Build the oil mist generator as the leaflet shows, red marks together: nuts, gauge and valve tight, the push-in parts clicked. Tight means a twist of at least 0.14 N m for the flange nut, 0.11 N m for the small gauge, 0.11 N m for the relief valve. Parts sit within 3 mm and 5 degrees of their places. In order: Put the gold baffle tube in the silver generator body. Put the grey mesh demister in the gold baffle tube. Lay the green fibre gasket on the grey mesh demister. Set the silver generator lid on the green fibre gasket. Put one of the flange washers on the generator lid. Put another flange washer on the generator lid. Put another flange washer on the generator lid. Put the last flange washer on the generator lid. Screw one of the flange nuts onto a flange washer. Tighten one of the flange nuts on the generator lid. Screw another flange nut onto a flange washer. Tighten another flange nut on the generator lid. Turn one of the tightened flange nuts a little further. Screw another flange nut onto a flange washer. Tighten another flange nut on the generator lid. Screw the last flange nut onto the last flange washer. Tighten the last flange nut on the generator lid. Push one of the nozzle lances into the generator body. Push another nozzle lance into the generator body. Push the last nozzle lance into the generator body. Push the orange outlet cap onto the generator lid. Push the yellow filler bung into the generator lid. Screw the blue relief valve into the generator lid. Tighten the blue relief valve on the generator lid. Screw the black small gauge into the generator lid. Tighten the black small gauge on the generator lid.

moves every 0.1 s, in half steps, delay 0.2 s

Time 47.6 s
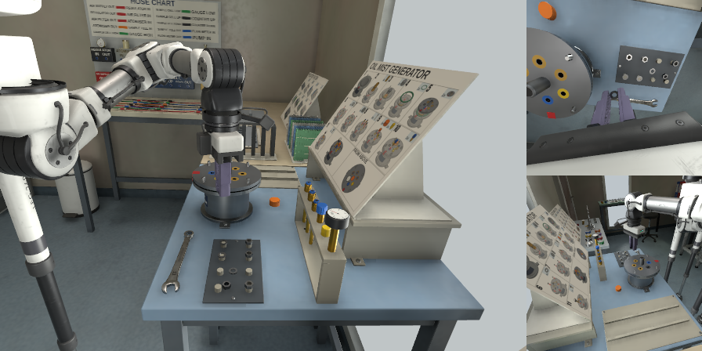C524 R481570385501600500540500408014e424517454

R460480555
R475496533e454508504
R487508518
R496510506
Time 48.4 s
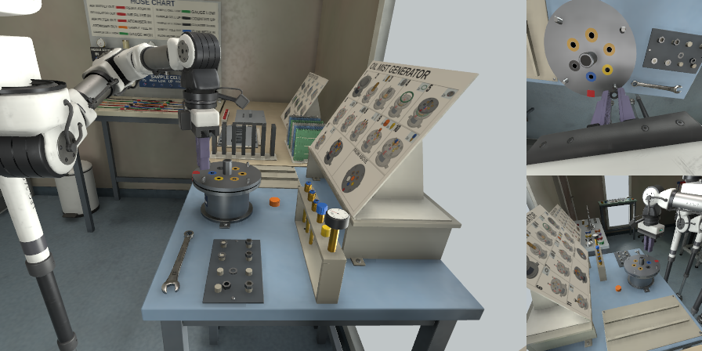C524 R469565401500600500540500408014e402522459

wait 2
R500516498
R502532498
R502534498
R500526500
R498520500
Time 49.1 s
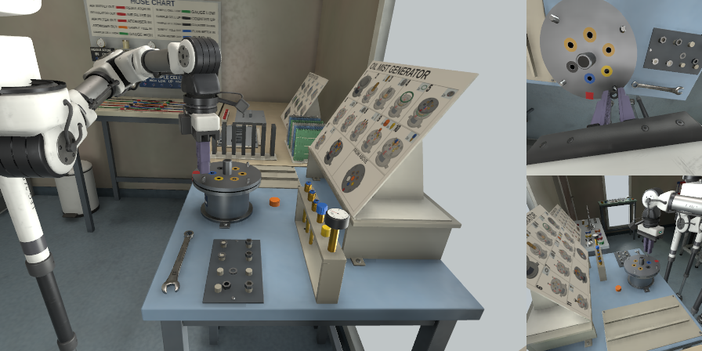C524 R469569401500600500540500408014e403524459

R500518500
hold
R500504500
hold
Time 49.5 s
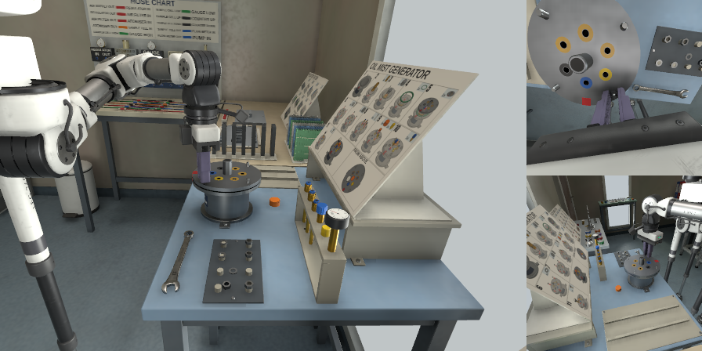C524 R469573401500600500540500408014e403526460

hold
R500500500500500500510
R500500500500500500507
hold
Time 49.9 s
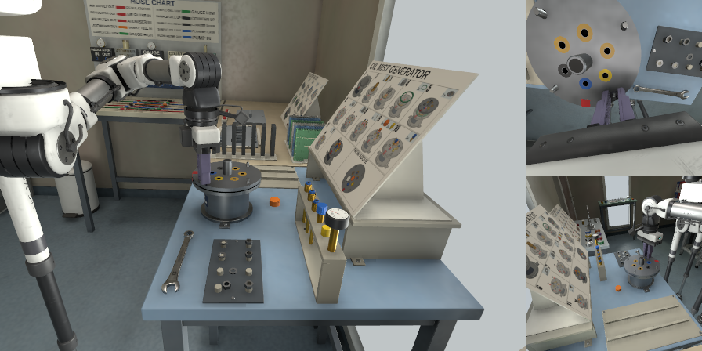C524 R469574401500600500540500408014e403526460

hold
hold
hold
R500484500
R502470498
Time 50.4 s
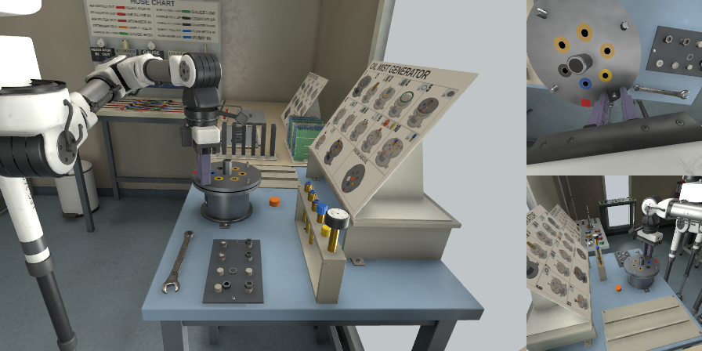C524 R469574401500600500540500408021e403526460

R504460492500502500500
R509460484500504500500
R519480467500508500500
R530508447500512500500e566480488
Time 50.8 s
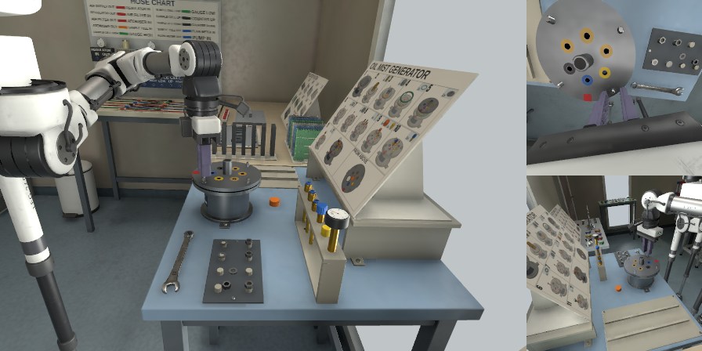C524 R470568400500600500539500408021e403524459

R538528429500514500500e587482483
R543536421500516500500e599486477
R541550425500516500500
R536564437500516500500
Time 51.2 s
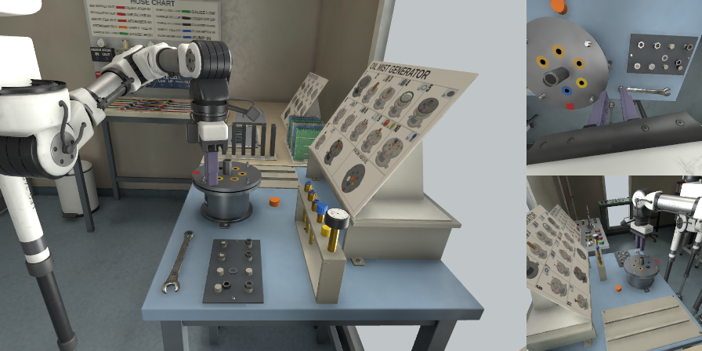C524 R477570388500600500531500405021e416520457

R526576455498512500500
R515576473498508498500
R504562488500506498500
R502542496
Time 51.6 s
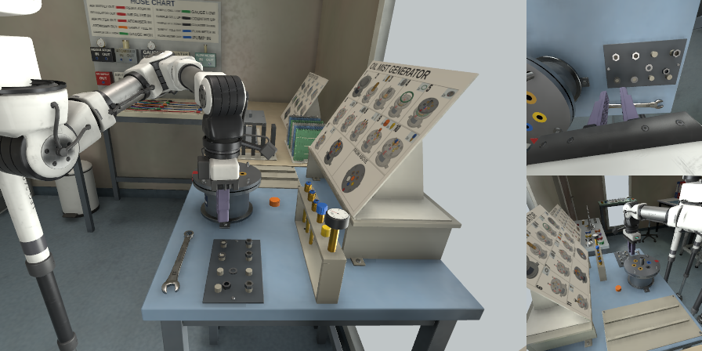C524 R483584377499600500522500402021e435522452

R500522498
hold
hold
hold
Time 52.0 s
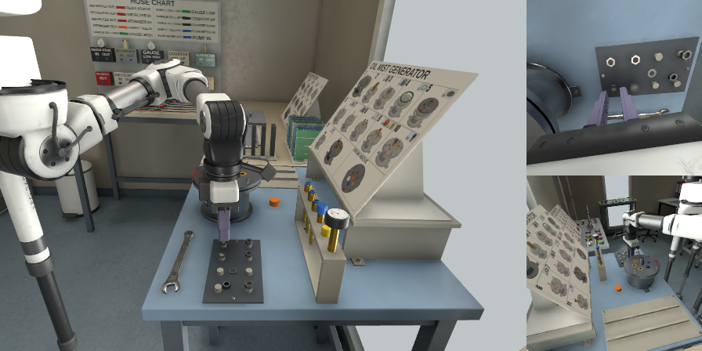C524 R484591375500600500520500402021e438526452

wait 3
R502512502
R502522502498500502500
R500526502
R500520500
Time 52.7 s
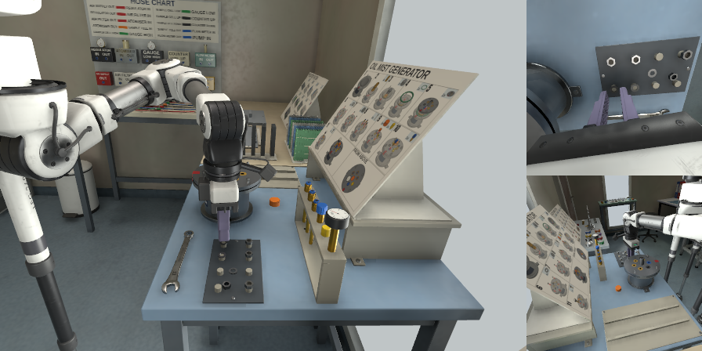C524 R484592376500600500520500402021e438526452

R500512500
hold
hold
R500500500500500500497
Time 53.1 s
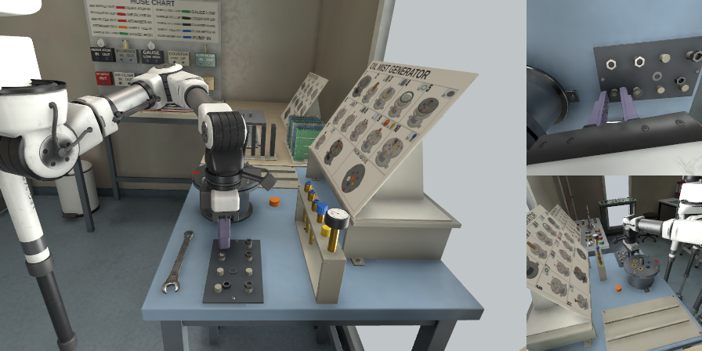C524 R484596376499600499520499402021e439529452

R500500500500500500496
hold
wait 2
R500500500500500500497
hold
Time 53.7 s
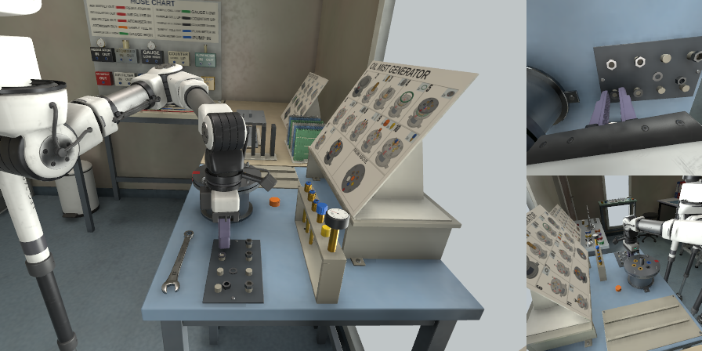C524 R484596376500600499520499402017e439529452

hold
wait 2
R500476500
R500448502
R498420508
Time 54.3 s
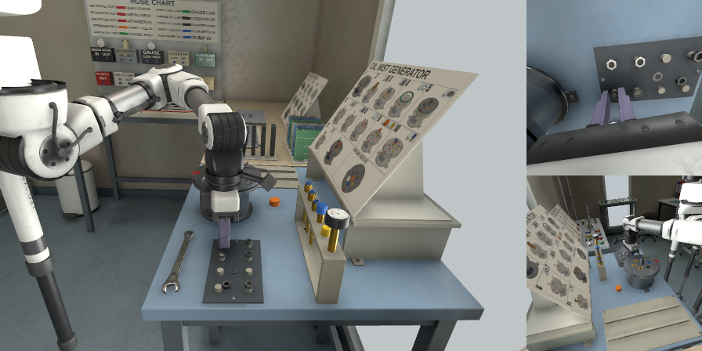C524 R484596376500600499520499402015e439529452

R493406520
R488406544
R482418565
R475438585
